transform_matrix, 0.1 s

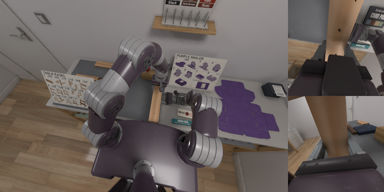R 430 -22 120, 1 100 1, 100 -1 0, 70. L 415 -18 262, -2 0 -100, -1 -100 0, 59. Base. Head 10 62. Camera 2 10 918, 46 8 -88, 17 -99 0
right matrix: 0.001 1.000 0.010 0.430 -0.010 -0.010 1.000 -0.022 1.000 -0.001 0.010 0.120; gripper: 0.070
left matrix: 1.000 -0.008 -0.018 0.415 -0.008 -1.000 -0.003 -0.018 -0.018 0.003 -1.000 0.262; gripper: 0.059
base: 0.000 0.000 0.000
head: 0.168 1.083

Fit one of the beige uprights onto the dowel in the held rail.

right matrix: 0.009 1.000 0.009 0.430 -0.003 -0.009 1.000 -0.022 1.000 -0.009 0.002 0.120; gripper: 0.060
left matrix: 1.000 -0.009 -0.023 0.414 -0.009 -1.000 -0.005 -0.018 -0.023 0.006 -1.000 0.256; gripper: 0.049
head: 0.170 1.083
